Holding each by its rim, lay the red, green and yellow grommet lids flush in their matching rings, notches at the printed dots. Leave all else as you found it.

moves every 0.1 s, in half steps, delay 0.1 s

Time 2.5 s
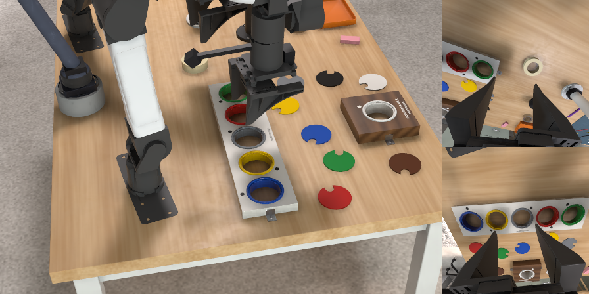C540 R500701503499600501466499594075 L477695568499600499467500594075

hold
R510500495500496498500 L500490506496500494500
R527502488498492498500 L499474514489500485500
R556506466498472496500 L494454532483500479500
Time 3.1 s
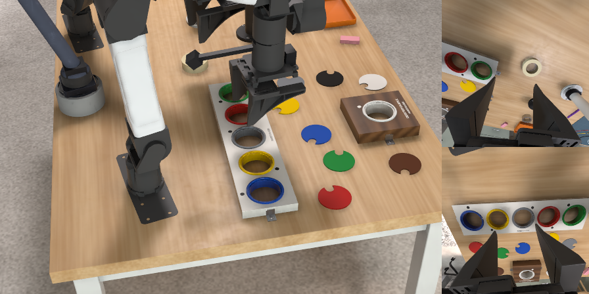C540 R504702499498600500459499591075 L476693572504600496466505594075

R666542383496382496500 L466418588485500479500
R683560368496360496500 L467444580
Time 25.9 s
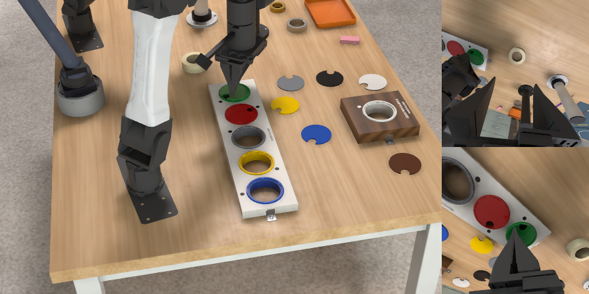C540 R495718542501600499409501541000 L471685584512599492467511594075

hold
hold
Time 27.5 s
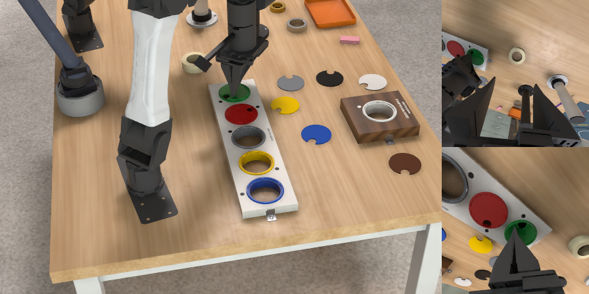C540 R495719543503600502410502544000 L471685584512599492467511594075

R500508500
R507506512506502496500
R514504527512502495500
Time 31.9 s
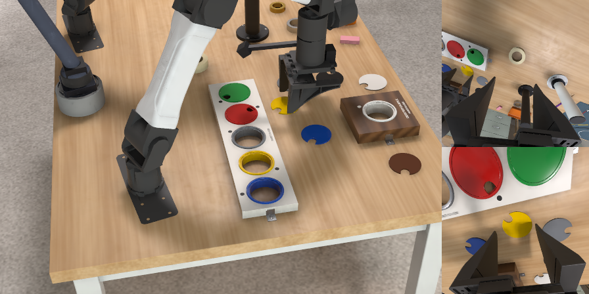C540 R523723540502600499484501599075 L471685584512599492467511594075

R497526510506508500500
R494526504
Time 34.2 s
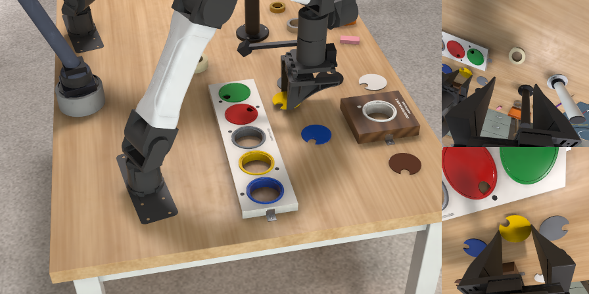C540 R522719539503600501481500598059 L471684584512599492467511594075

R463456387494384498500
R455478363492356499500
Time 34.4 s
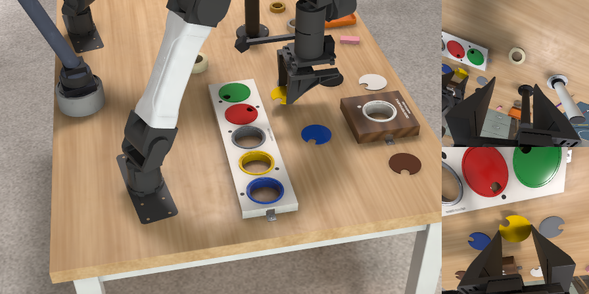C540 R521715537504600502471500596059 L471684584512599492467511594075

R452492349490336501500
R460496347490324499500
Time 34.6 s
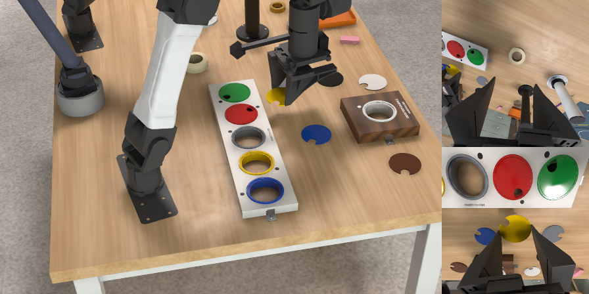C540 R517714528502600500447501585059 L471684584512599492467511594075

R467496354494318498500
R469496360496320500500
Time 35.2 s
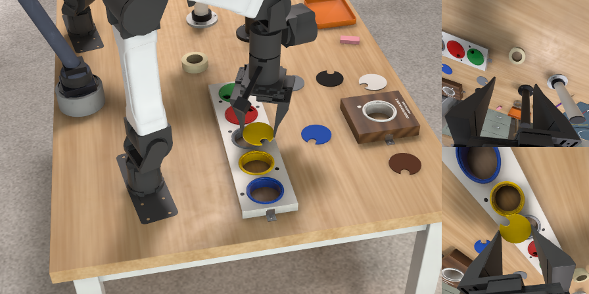C540 R506714498500600497400500495059 L471684584512599492467511594075

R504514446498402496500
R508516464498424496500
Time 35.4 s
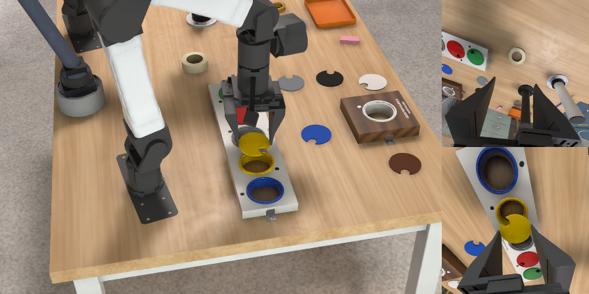C540 R505715494500600497402499478059 L471684584512599492467511594075

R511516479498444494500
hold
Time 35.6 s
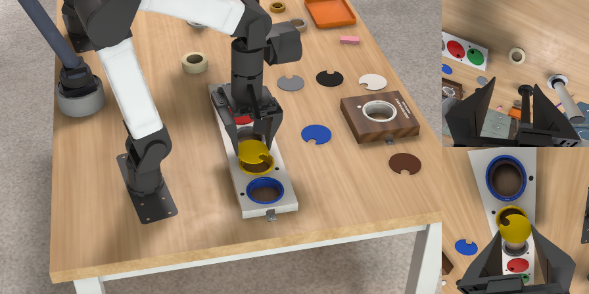C540 R504716491500600497407499463059 L471684584512599492467511594075

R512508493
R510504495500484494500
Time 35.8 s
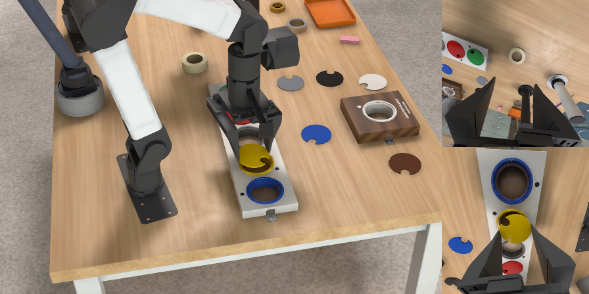C540 R505717490501600497411499454059 L471684584512599492467511594075

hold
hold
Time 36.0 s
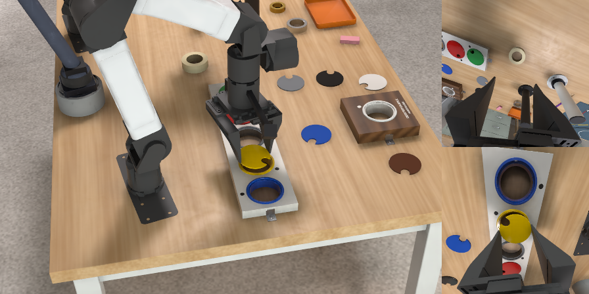C540 R505717490502600497412500452059 L471684584512599492467511594075

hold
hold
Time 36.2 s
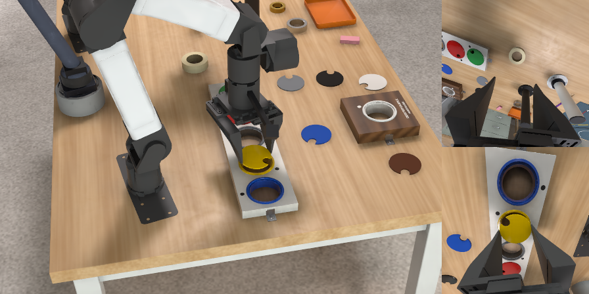C540 R506717490502600497413500451059 L471684584512599492467511594075

hold
hold
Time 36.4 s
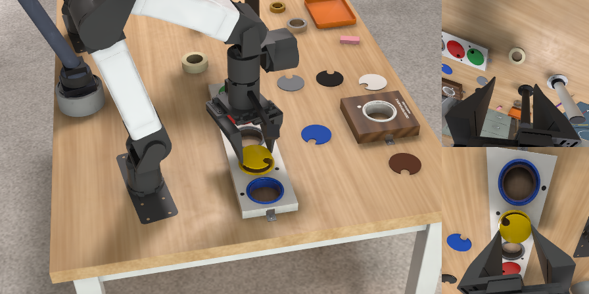C540 R506717490502600497413500451059 L471684584512599492467511594075

R504496498500500498500
R506490502
R506484504498500496500
R506480506496500494500
R504486504491498489500
R504492502485498487500
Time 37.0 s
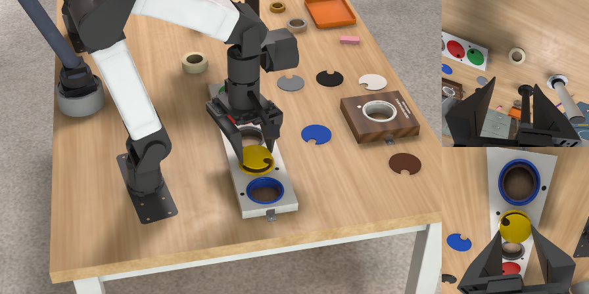C540 R505717491502600496413500450059 L471684584512599492467511594075

R502498498481498487500
R502506494477498490500
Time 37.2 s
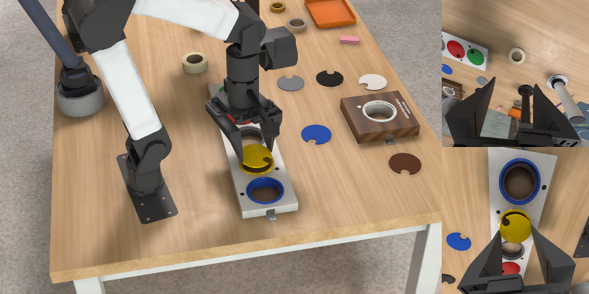C540 R506716492504600494414500448059 L471684584512599492467511594075

hold
R501508488482502495500
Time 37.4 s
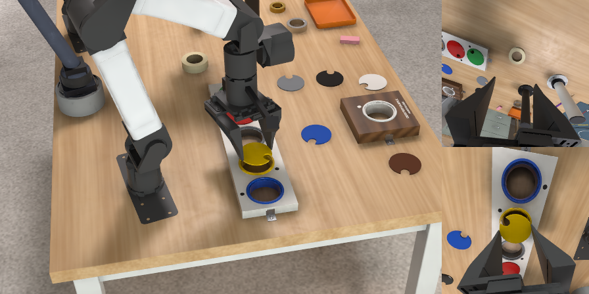C540 R505716492506599490415500447059 L471684584512599492467511594075

hold
hold
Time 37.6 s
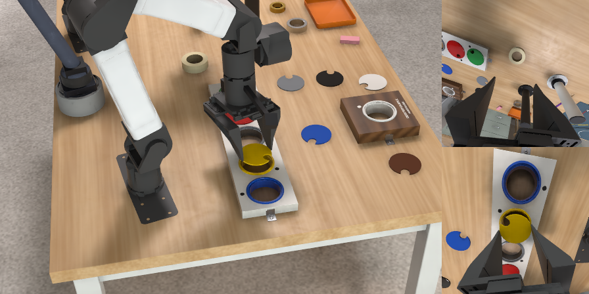C540 R506716492507599488415499448059 L471684584512599492467511594075

hold
hold
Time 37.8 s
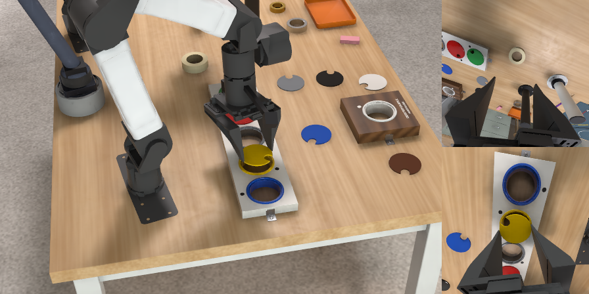C540 R506716491507599486415499448059 L471684584512599492467511594075

hold
R496508496496502500500
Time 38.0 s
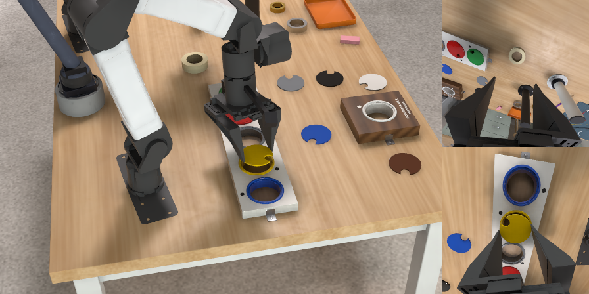C540 R506716491508599486414499448059 L471684584512599492467511594075

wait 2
R500512498498500498500
R504514500500500498500
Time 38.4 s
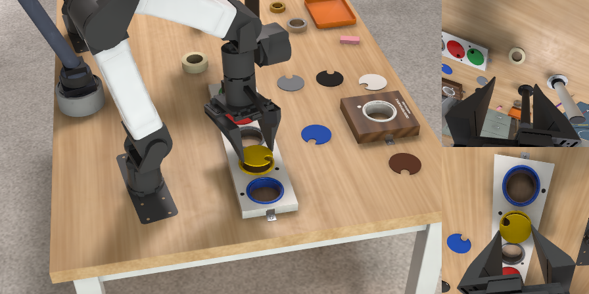C540 R506716491508599486414499448059 L471684584512599492467511594075

R504518500502500496500
R506520502
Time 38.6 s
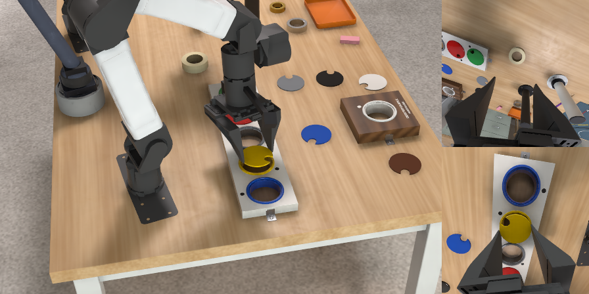C540 R506717491509599486414500448059 L471684584512599492467511594075

R504520502
R502518502
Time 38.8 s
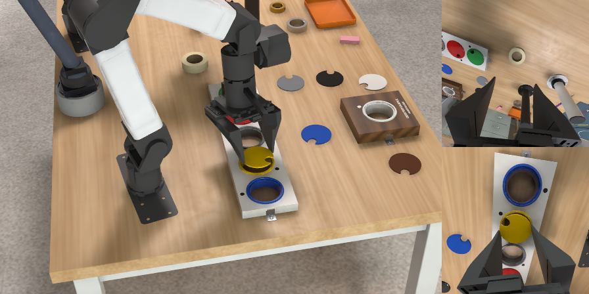C540 R506718491509599487414501449059 L471684584512599492467511594075

hold
R500516500
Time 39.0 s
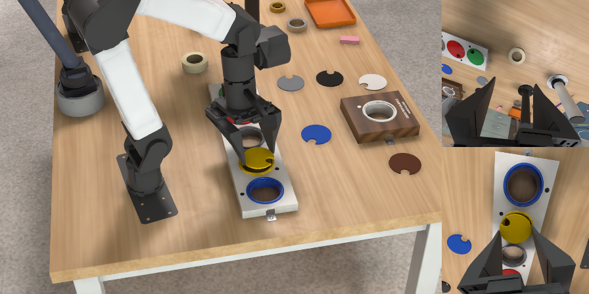C540 R507718491510599487414502448059 L471684584512599492467511594075

R496516498
R492518495
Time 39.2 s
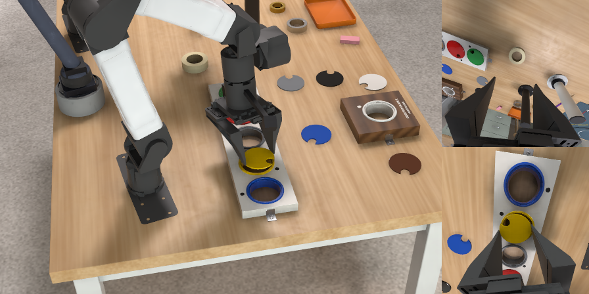C540 R507718491510599487414502449059 L471684584512599492467511594075

R486520493498500504500
R485520491498500506500
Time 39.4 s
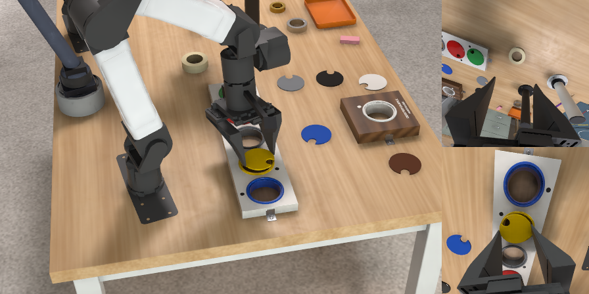C540 R506719491510599487414502449059 L471684584512599492467511594075

R486518493
R488514493
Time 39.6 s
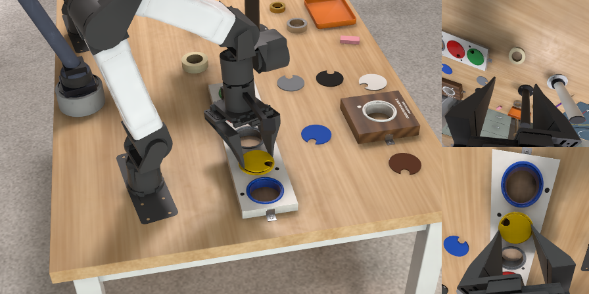C540 R506719491510599487414501449059 L471684584512599492467511594075

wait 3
R488514495498498504516
hold
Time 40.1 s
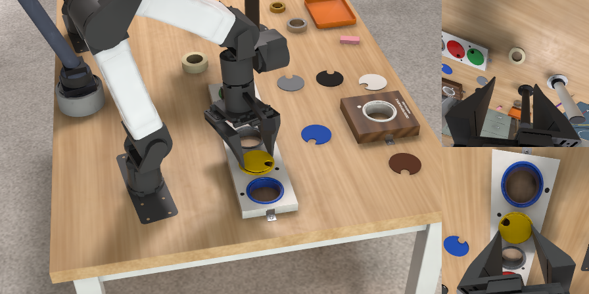C540 R506719490509599486414501449070 L471684584512599492467511594075

hold
hold
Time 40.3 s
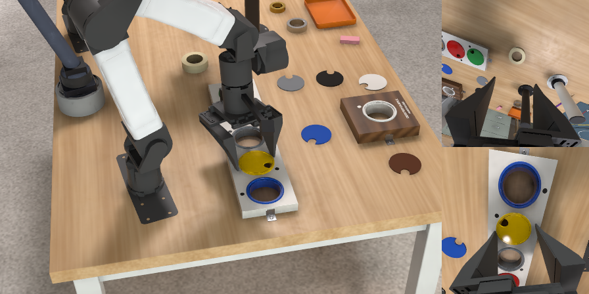C540 R505720490509599486414500449075 L471684584512599492467511594075

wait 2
R502486500504500500500
R510460501508500499500
R510432503512500501500
R508402505516500501500
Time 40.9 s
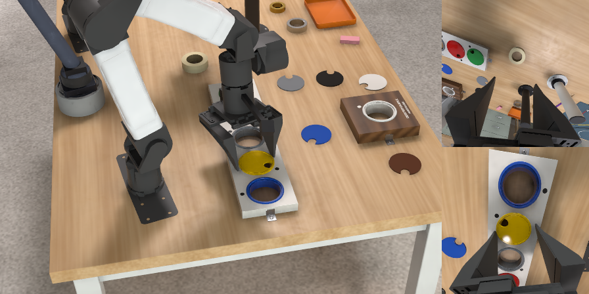C540 R505720490508599486414500449075 L471684584512599492467511594075

R504382504520498503500
R492382501520496507500
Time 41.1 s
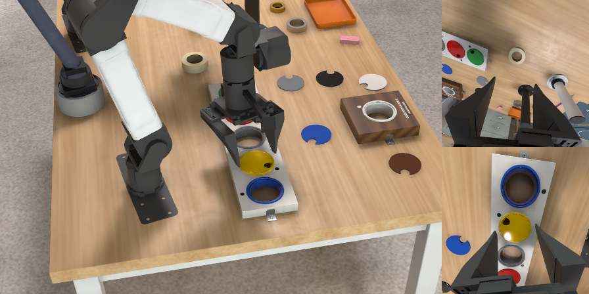C540 R508711491511599491414505450075 L471684584512599492467511594075

R478400497517496511500
R470424496513494515500
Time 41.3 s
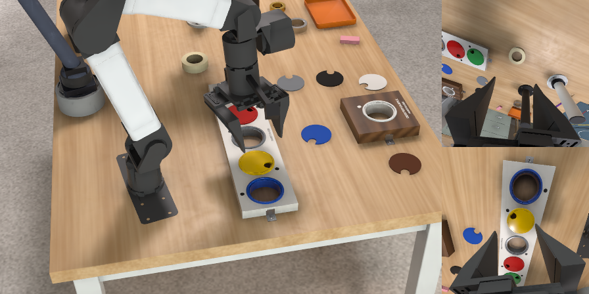C540 R509705491512599494414507450075 L471684584512599492467511594075

R470448498
hold
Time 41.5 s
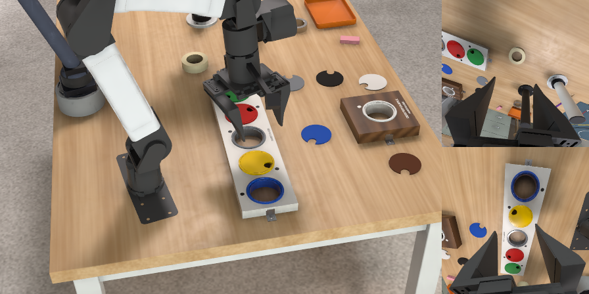C540 R508700490510599497414507450075 L471684584512599492467511594075

R480482501
hold
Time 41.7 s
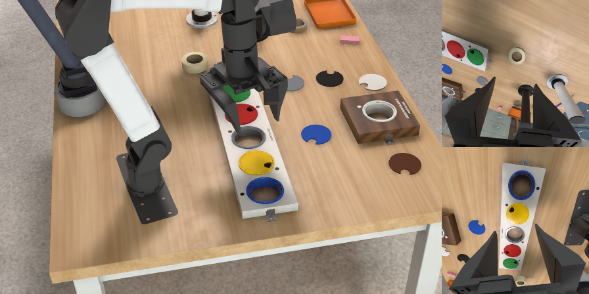C540 R506698490506600498414504449075 L471684584512599492467511594075

hold
hold
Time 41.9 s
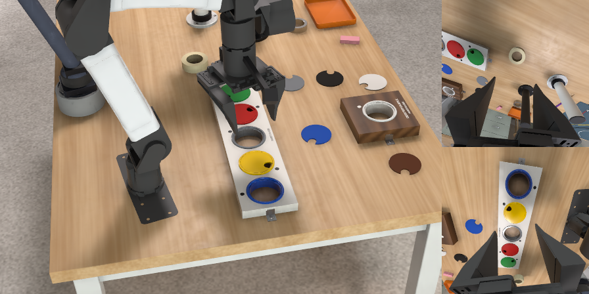C540 R505699490504600498414503449075 L471684584512599492467511594075

hold
R502488502
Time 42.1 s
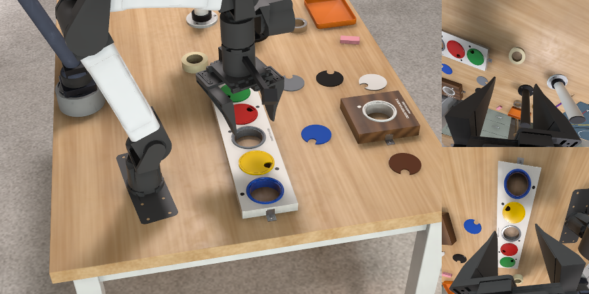C540 R505699490504600498414502449075 L471684584512599492467511594075

hold
hold
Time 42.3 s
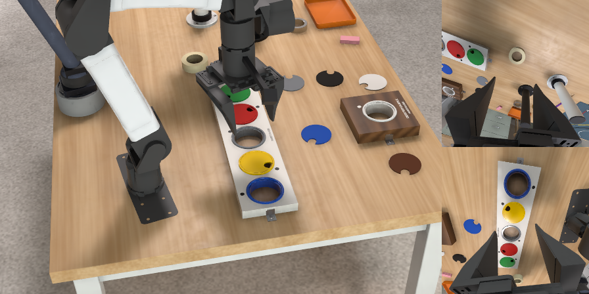C540 R505699490504600498414502449075 L471684584512599492467511594075

hold
hold
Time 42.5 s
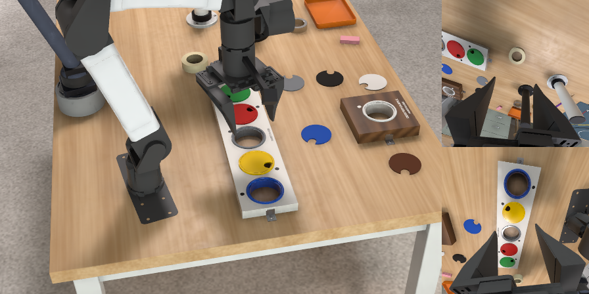C540 R505699490504600498414502449075 L471684584512599492467511594075

hold
hold
